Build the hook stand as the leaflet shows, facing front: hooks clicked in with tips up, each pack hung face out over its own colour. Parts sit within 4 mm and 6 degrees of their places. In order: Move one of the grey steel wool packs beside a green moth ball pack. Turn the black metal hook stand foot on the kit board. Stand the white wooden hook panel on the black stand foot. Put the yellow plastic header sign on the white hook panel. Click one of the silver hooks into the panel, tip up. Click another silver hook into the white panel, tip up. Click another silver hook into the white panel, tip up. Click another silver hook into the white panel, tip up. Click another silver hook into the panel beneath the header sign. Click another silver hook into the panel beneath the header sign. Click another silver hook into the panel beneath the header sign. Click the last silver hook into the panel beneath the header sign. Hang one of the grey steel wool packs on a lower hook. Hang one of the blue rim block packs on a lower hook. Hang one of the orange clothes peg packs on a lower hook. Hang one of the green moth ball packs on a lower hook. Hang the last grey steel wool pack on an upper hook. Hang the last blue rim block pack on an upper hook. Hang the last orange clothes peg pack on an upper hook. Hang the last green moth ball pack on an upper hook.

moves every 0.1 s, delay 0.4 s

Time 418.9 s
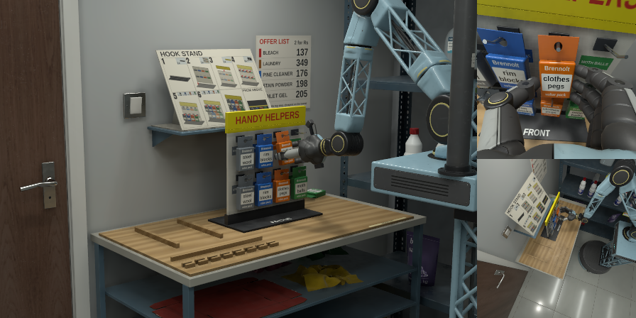C509 R546594860438525575576496564059t500457675i530540678m500540678r470540678e607463802

R500502500t500501500m500499500r500499500
R501501499t500499500i500501500m500501500r500501500
hold
Rt500499500i500502500m500501500r500502500
Rt500499500m500502500
Rt500496500i500504500m500504500r500503500
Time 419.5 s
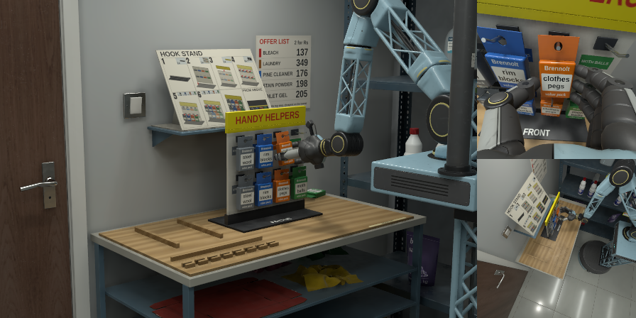C509 R546595860438525575576496564060t500457676i530540678m500540678r470540678e607463802

Rt500496500i500504500m500504500r500504500
hold
Rm500502500
hold
hold
R501500499
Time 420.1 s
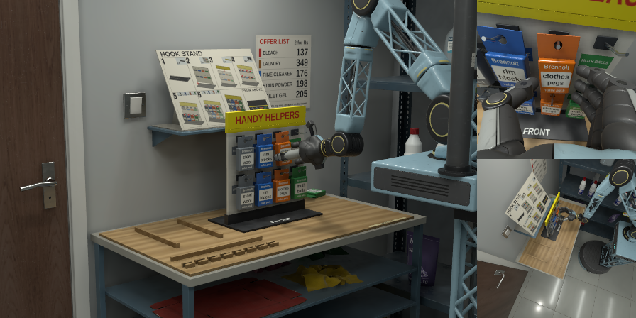C509 R547595860438525575576496564068t500453676i530544678m500544678r470544678e607463802

R504500495
R508500490t500498500i500502500m500502500r500502500
R515499482t500497500i500503500r500503500
R520500478501501499500m500502500
R521499486503506495500
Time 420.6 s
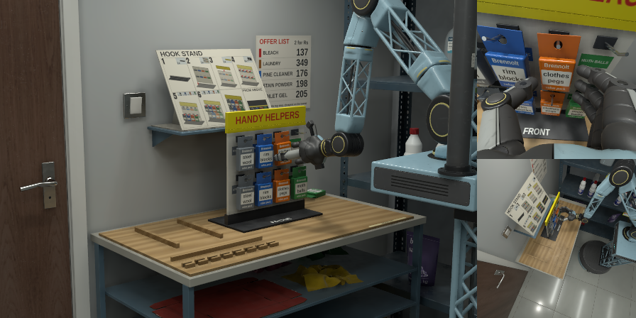C509 R547595859438525575576496564070t500452676i530545678m500545678r470545678e607463802

R518499500504511489500
R518499510506514484500
R521500515506516481500
R524502519502517481500
R524502522498517481500
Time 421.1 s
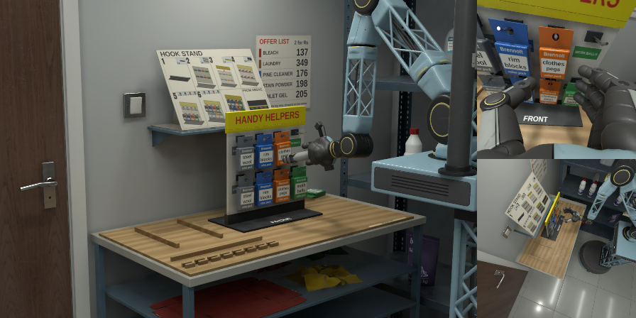C509 R555595852443526578579491561074t500450676i530548678m500547678r470548678e607462801

R524502523491513483500
R524503524485509485500
R525503526481506487500
R524504527480502489500
R523506530479497491500
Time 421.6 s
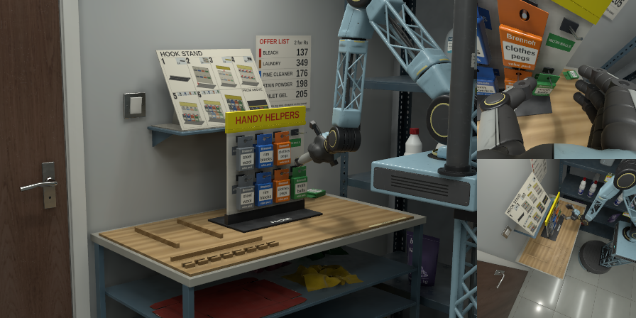C509 R567596861475536590584463539075t500450676i530548678m500548678r470548678e600457791

R524508532479493493500
R523510531481489494500e526498511
R520510527484486494500
R517511524487484494500
R515510522490483494500
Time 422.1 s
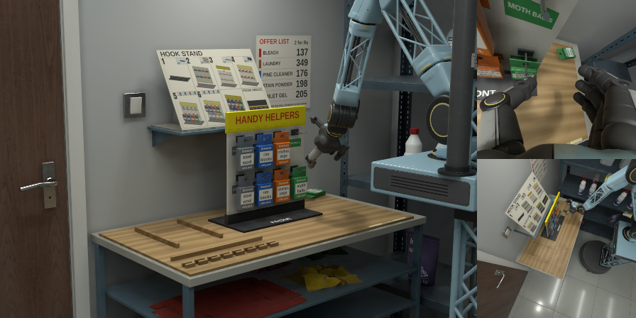C509 R578599873488563576579460546075t500450676i530548678m500548678r470548678e610447785

R514510521492482495500
R511510521492480494500
R512511522493476493500
R510512524493473492500
R511514525493468490500
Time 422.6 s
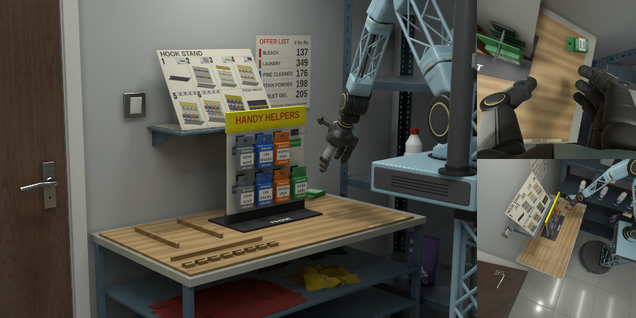C509 R588605887480583552558467575075t500450676i530548678m500548678r470548678e625449794

R510516528493461486500e529535535
R510518531493456482500e516541537
R507518531493454480500e502545536
R507518529493455479500
R507518527493456479500
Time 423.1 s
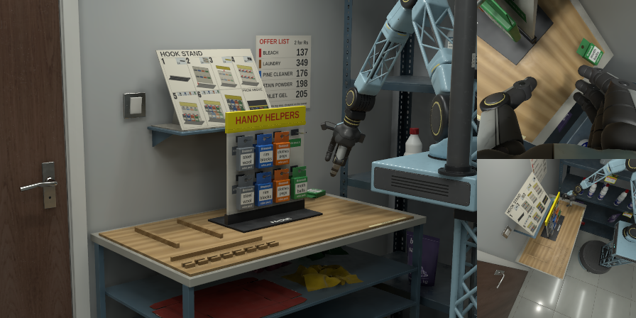C509 R593611898474592530513473595075t500450676i530548678m500548678r470548678e646459809

R507517527496462481500
R509516526500472486500
R508512520502483491500
R504506511502492496500
R500502503
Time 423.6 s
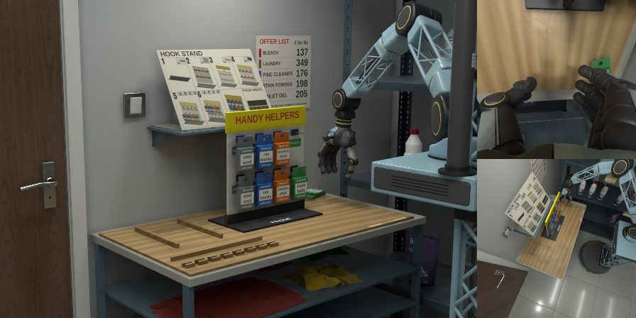C509 R598621912495600504435494576075t500450676i530548678m500548678r470548678e647481826

hold
hold
hold
hold
hold
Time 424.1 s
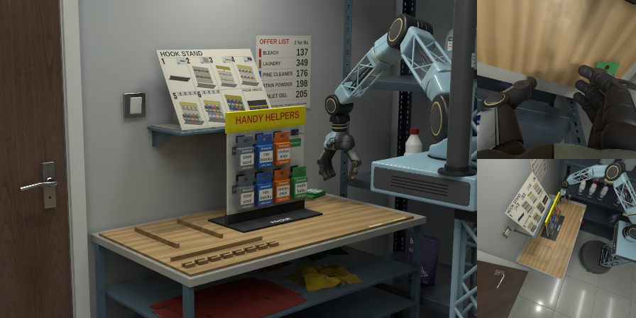C509 R600625919504600505420501559075t500450676i530548678m500548678r470548678e642490831

R500500499
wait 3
B504500499
B515500500
B531500500
B543500501
B545500500
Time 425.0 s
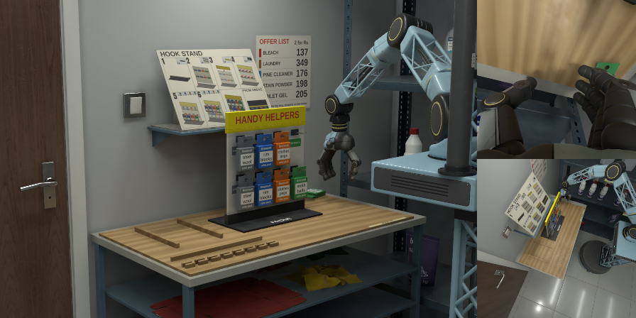C509 R600625919504600505420500560075t500450676i530548678m500548678r470548678e642490830

B535500501
B518500500
hold
hold
hold
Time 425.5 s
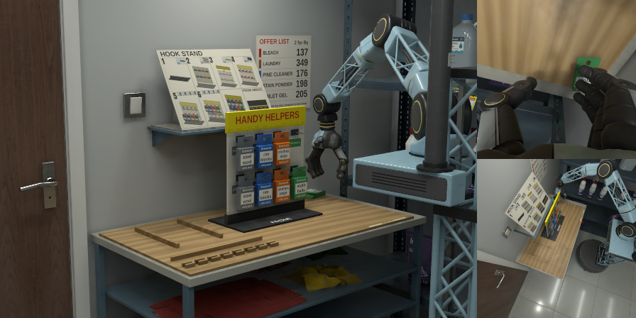C509 R589625932504600505420500560075t500450676i530548678m500548678r470548678e632490842

hold
hold
hold
R496508514
R491517528
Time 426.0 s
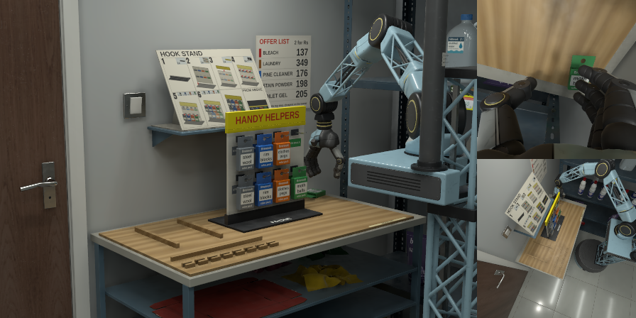C509 R587625934504600505420500560075t500450676i530548678m500548678r470548678e629490845

R488525538498500499500
R488526539498501499500
R490525536500501500500
R491524531503500501500
R495516520503499501500
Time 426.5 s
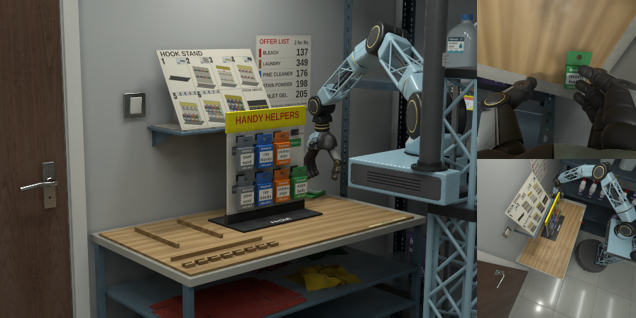C509 R586628939504600505420500560075t500450676i530548678m500548678r470548678e627496848

hold
hold
hold
hold
hold
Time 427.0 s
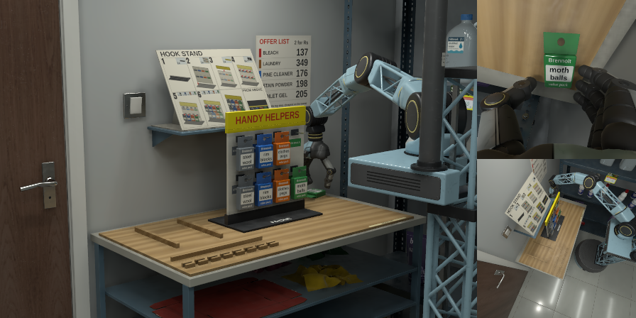C509 R581640955504600504420501560075t500450676i530548678m500548678r470548678e620522855

hold
R499499500
hold
hold
hold
R497507500
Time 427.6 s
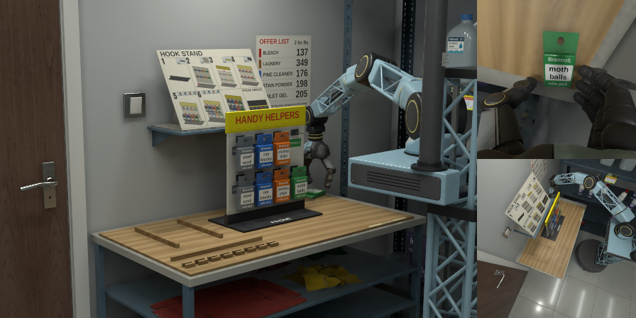C509 R581640955504600505420500560075t500450676i530548678m500548678r470548678e620521855

R494514499t500502500i500498500m500498500r500498500
R494520499499499501500t500505500i500495500m500495500r500495500
R498518501
R501511501500500500500t500505500i500495500m500495500r500495500
Rt500505500i500495500m500495500r500495500
Rt500505500i500495500m500495500r500495500
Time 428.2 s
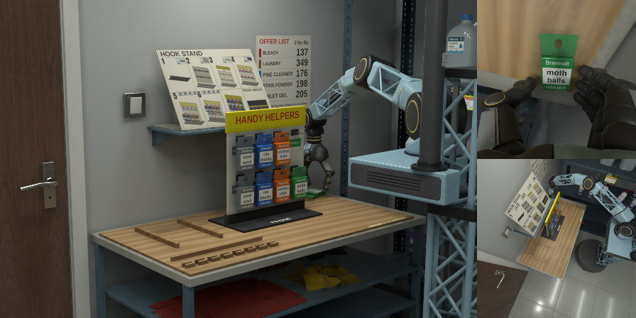C509 R580642955504600505420500560074t500450676i530548678m500547678r470548678e619523855

Rt500499500i500495500m500501500r500495500
Rt500503500i500500501m500499500r500499500
Rt500505499
R500500500r500501500
R500494500i500498499m500498500r500499500
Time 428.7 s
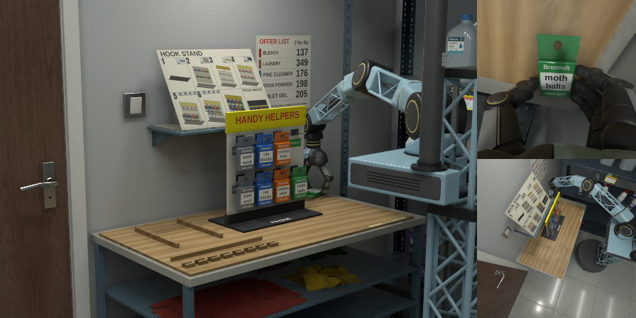C509 R579647955504600505420500559063t500455676i530541678m500541678r470541678e618528856

R500484499t500504500m500497500r500498500
R500474499
R500471499
R500477500
hold
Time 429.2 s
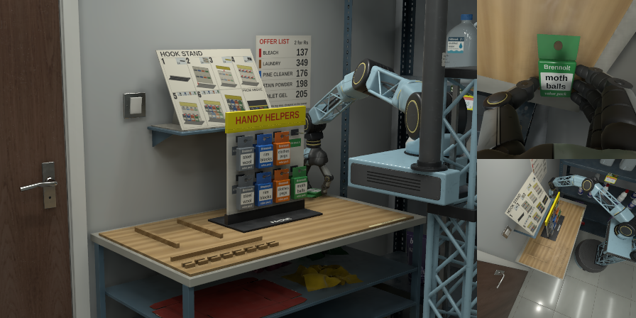C509 R580646955504600505420500559063t500456675i530541678m500542678r470542678e618527856

R500497499
hold
hold
B499500500
B490500500
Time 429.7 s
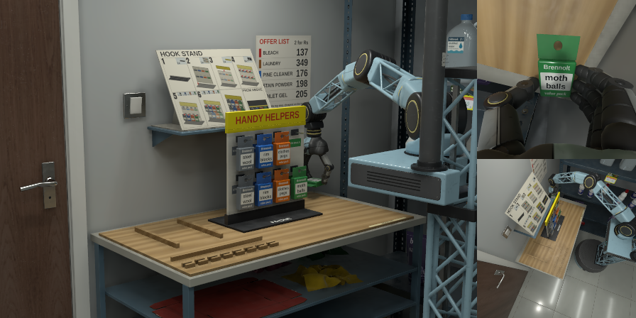C509 R580636955504600505420500559062t500455676i530541678m500541678r470541678e619519854

B475500500
B461500500
B455500500
B459500500
B473500500
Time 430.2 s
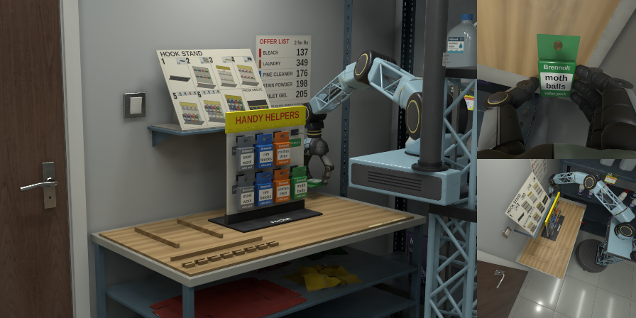C509 R581636954504600504420501559062t500455676i530541678m500541678r470541678e619519854

hold
R498501502500500500500
hold
hold
hold
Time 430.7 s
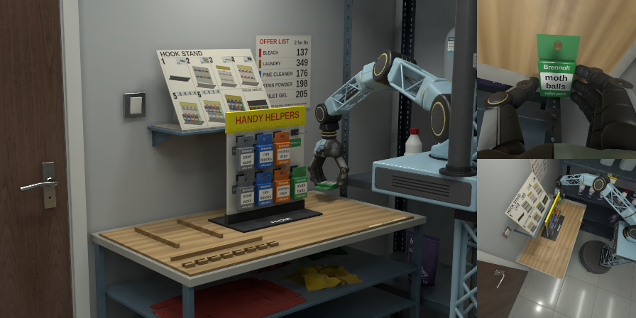C509 R593635940503600505420500560062t500455676i530541678m500541678r470541678e632519840

hold
R501497493501504502500
R502493486502509505500
R504490481504515510500
R505491480506520513500
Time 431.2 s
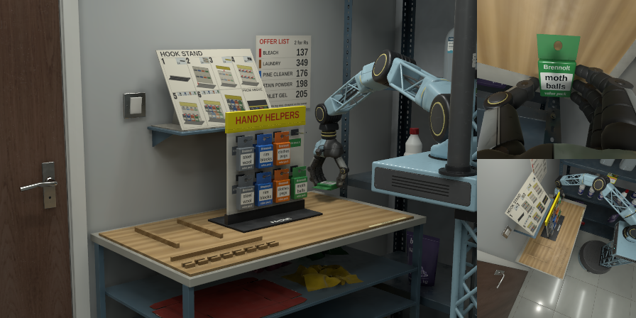C509 R593636940504600505420500560062t500455676i530541678m500541678r470541678e632519839

R506491479508525516500
R506490476508528518500
R505489474508531519500
R505489472508533519500
R504488469509535518500
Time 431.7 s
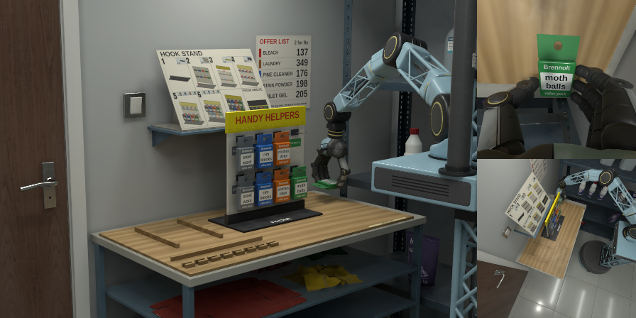C509 R594633933492599512436485576062t500455676i530541678m500541678r470541678e639505836

R503487467509535517500
R501486465510534516500
R499486464511533515500
R497484463513532513500
R495483462515530512500
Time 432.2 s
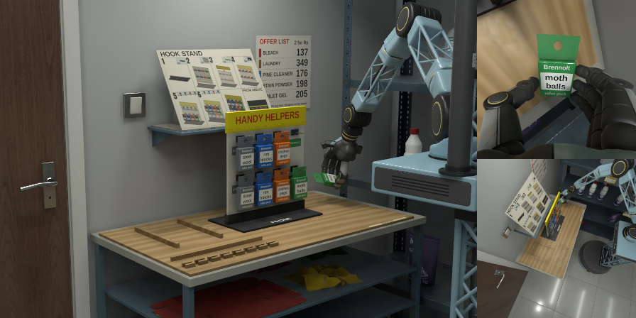C509 R596627920476590537495460592062t500455676i530541678m500541678r470541678e647481825

R493482461516526511500
R492482461518522510500
R489482461519517510500
R486483462519512510500
R484483464519506511500
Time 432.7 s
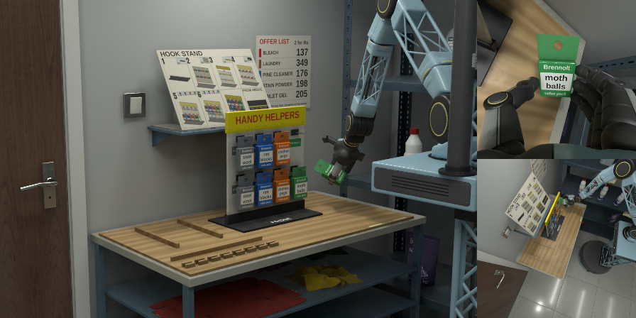C509 R596619904483575564548449572062t500455676i530541678m500541678r470541678e628464811

R482483466520501513500
R480485469519497516500
R479486472517493518500
R479487477515490520500
R479488479514488521500
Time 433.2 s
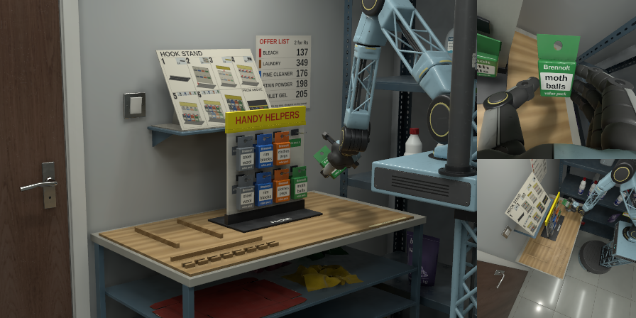C509 R591608883491546589575445536062t500455676i530541678m500541678r470541678e614463805

R479490482509486523500
R478489484505484524500
R478488486498482524500
R479490488492480521500
R481492493491482515500
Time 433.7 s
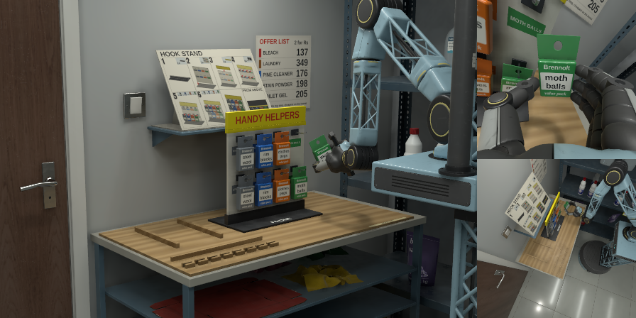C509 R581600870470515594586463534062t500455676i530541678m500541678r470541678e612473813

R486494496492485509500
R490498499496490504500
hold
hold
hold
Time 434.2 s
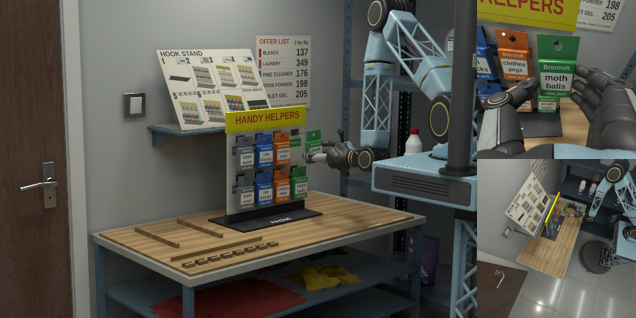C509 R572594864442507581581496558062t500455676i530541678m500541678r470541678e622475818

R499500500500500500500
hold
hold
R494498508499499498500
R489497515498499496500
R488498518496499493500
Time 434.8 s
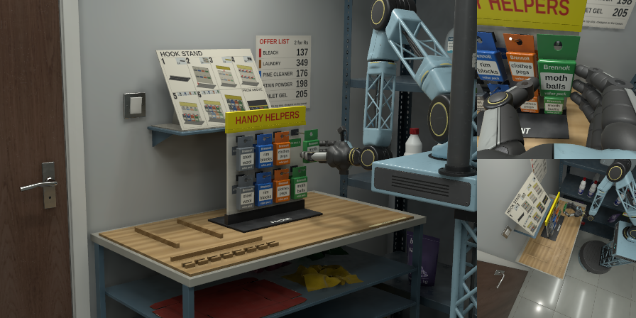C509 R570594864437507577578500563062t500455676i530541678m500541678r470541678e624474818

R491501514494499491500e495479481
R492500513493500491500
R492500511493500493500
R494500507495500496500
hold
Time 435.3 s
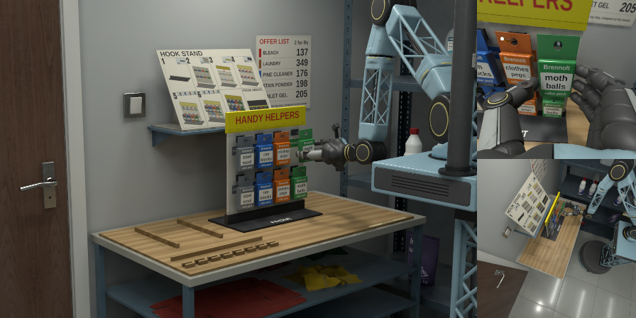C509 R566594869437514576577497564062t500455676i530541678m500541678r470541678e624470815

hold
hold
hold
hold
R501501500
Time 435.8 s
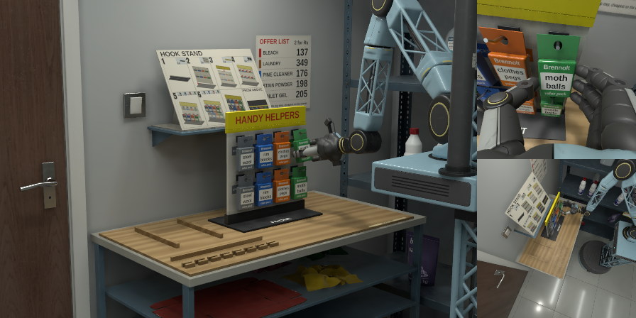C509 R563595873438525574576496565062t500455676i530541678m500541678r470541678e623463808

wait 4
R500501500t500503500i500499500m500498500
Rt500501500m500499500r500499500
Rt500499500i500501500m500501500r500501500
hold
Rt500499500i500501500m500501500r500502500
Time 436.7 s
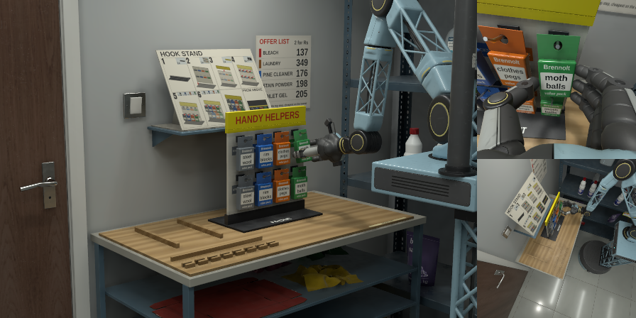C509 R564595873438525574576496565062t500455676i530541678m500541678r470541678e623463808

Rt500499500i500502500m500502500
Rt500497500i500503500m500503500r500503500
Rt500497500i500503500r500503500
Rt500498500m500503500
hold
Ri500501500
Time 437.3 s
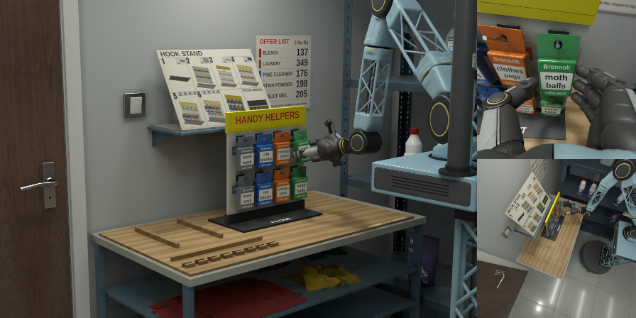C509 R564595873438525574576496565066t500454676i530543678m500543678r470543678e623464809

hold
R501500499
R502500498
R504500496
R509500489
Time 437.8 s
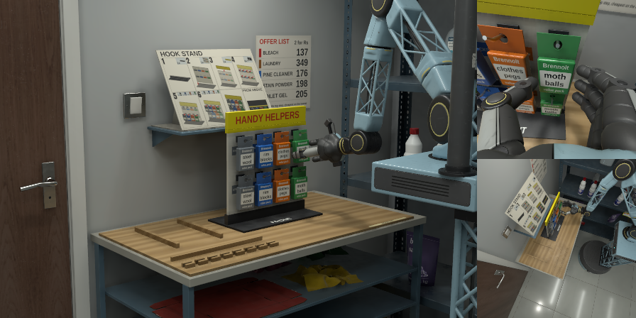C509 R564595873438525574576496565071t500452676i530545678m500546678r470545678e623464809

R517500482
R528500481
R535500486
R536500494500500500500
R532500498
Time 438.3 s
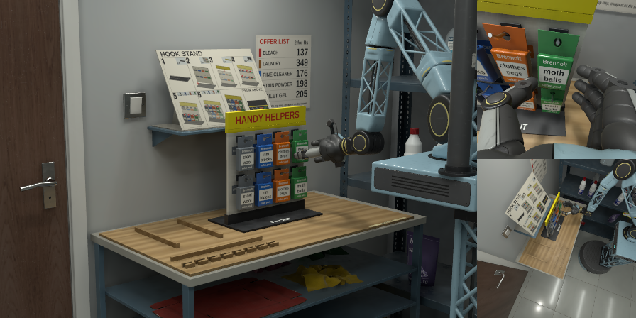C509 R566595870438525574576496565071t500452676i530545678m500546678r470545678e623463809

R520500501
hold
hold
hold
hold
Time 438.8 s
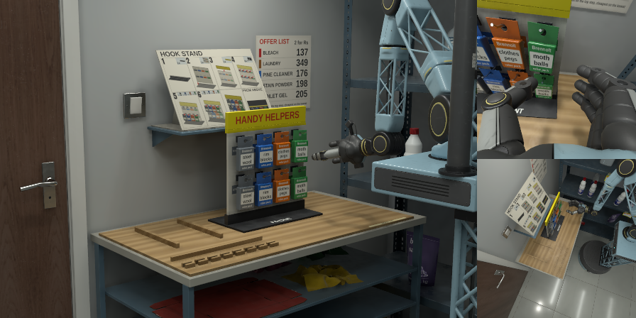C509 R582595865438525574576496565071t500452676i530545678m500546678r470545678e631462809

hold
hold
hold
hold
hold
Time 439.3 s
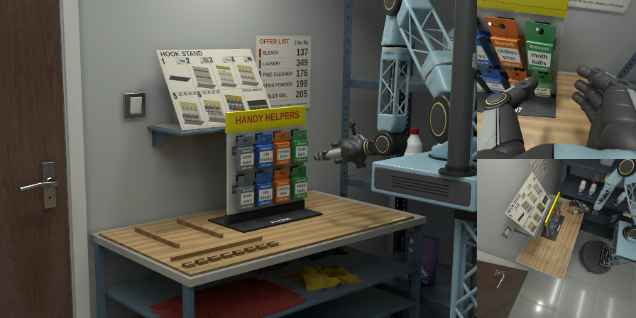C509 R583595865438525574576496565071t500452676i530545678m500546678r470546678e632462810

hold
hold
hold
hold
hold
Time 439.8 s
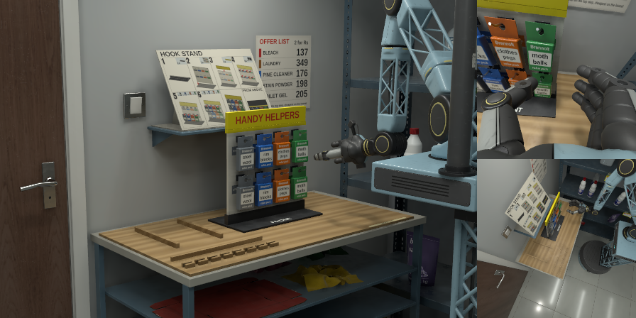C509 R583595865438525574576496565071t500452676i530545678m500546678r470546678e632462810

hold
hold
hold
hold
hold
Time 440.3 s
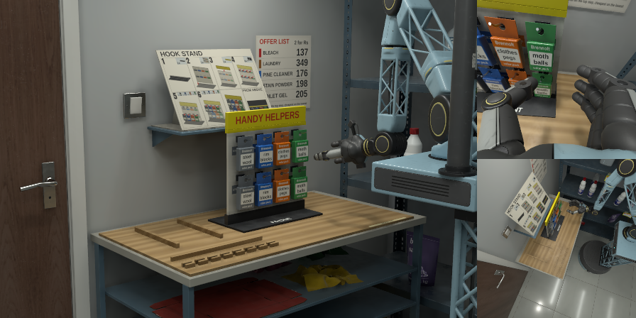C509 R583595865438525574576496565071t500452676i530545678m500546678r470546678e632462810

hold
hold
hold
hold
hold
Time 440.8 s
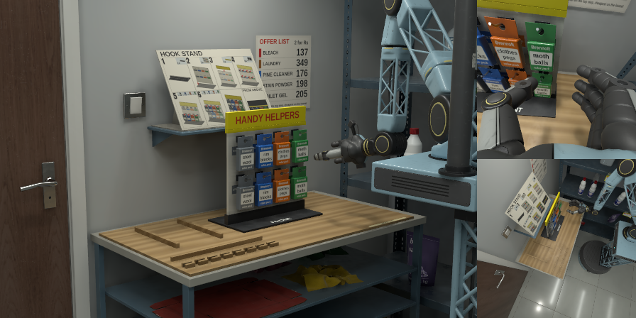C509 R583595865438525574576496565071t500452676i530545678m500546678r470546678e632462810

hold
hold
hold
hold
hold
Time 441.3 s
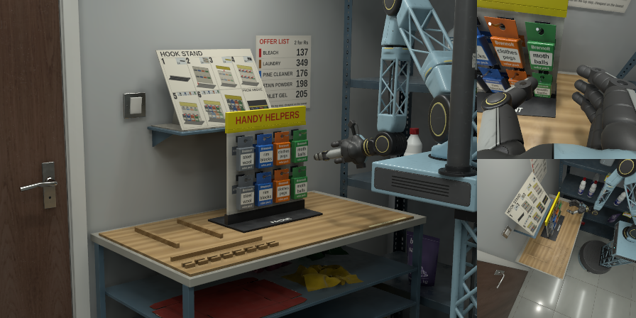C509 R583595865438525574576496565071t500452676i530545678m500546678r470546678e632462810

R491492497502498498500
R482484495504495495500
R478475491504496489500e497471470
R482472489504497484500e505461459
R485475487508495476500e498461453
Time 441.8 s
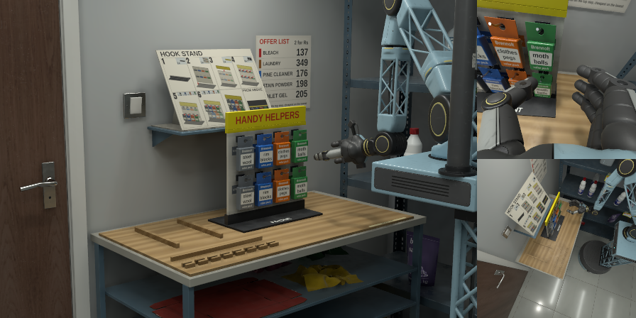C509 R582595865438525574576496565071t500452676i530545678m500546678r470546678e632462810

R484482486514490469500
R478488486518486465500
R475490486520484464500
R472491486520482465500
R468492487520481466500
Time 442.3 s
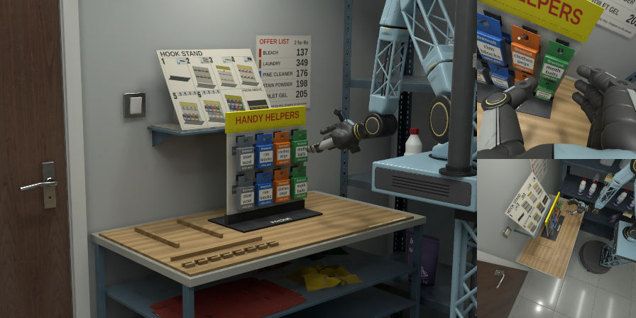C509 R574584860440534572565469569071t500452676i530546678m500546678r470546678e631449795

R466494492520481467500
R466495497519482469500
R470497503516485474500
R476498508513488481500
R487499507508493489500
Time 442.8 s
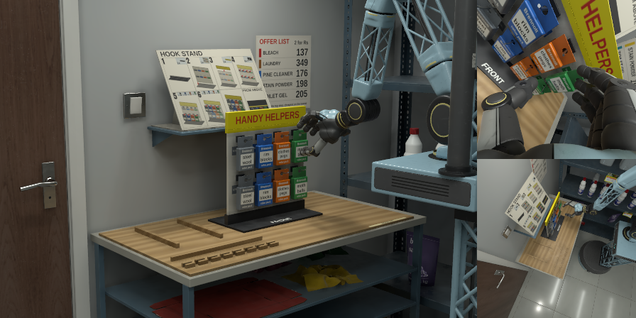C509 R560580854443545568510421561071t500452676i530546678m500546678r470546678e619439776

R495499504
hold
hold
hold
R498502505500500500500
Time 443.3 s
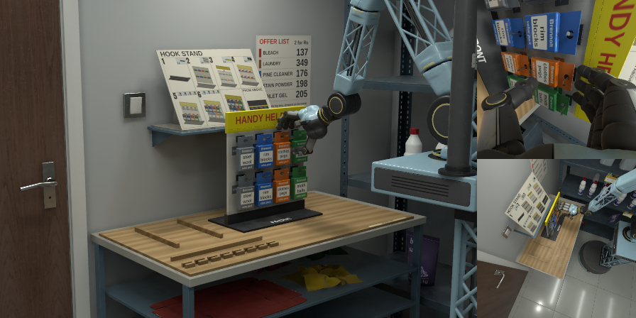C509 R548579856445550567470413540071t500452676i530546678m500546678r470546678e609439768

R495504508
R493505510500499499500
R493504509
R495503506
R496503505
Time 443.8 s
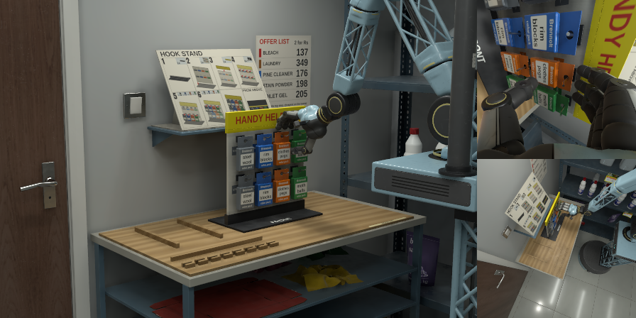C509 R548579857445550567470413540071t500452676i530546678m500546678r470546678e609439768

R497503503
R499503502
hold
R500502500
R500501499
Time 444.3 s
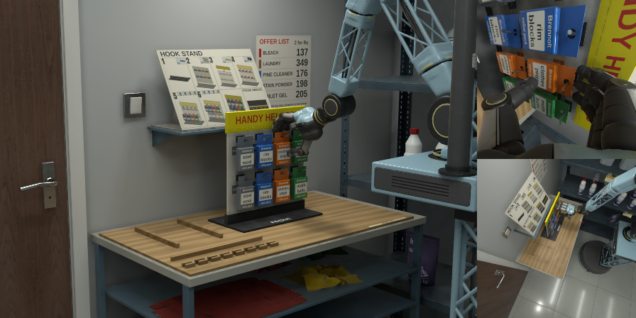C509 R545581860445550567469414539071t500452676i530546678m500546678r470546678e606441771

R501501498
R502500498
R502500498
hold
hold
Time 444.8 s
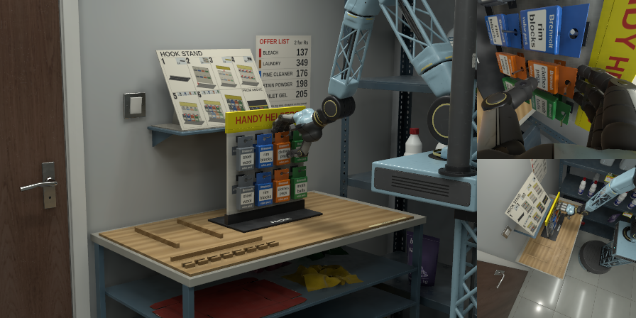C509 R545582861445550567469413539071t500452676i530546678m500546678r470546678e606442772

hold
hold
hold
hold
hold
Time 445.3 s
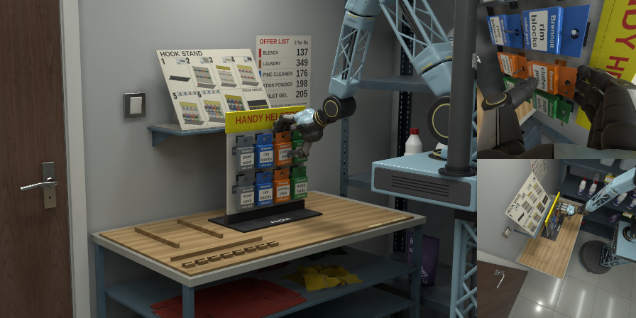C509 R545582860445550567469413539071t500452676i530546678m500546678r470546678e606442772

hold
hold
hold
R500498500
R499497500501500500500
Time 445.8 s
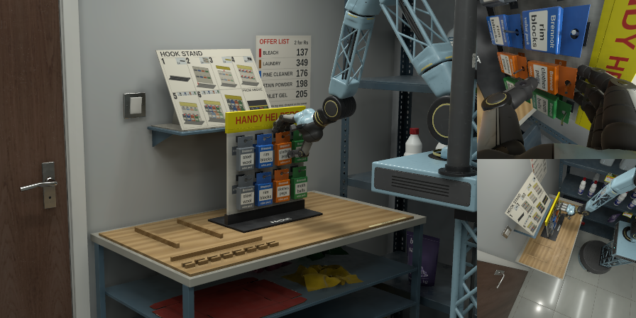C509 R545582860445550567469413539071t500452676i530546678m500546678r470546678e606442772

R499495500
R500494499
R504492497
R508491492
R513491486
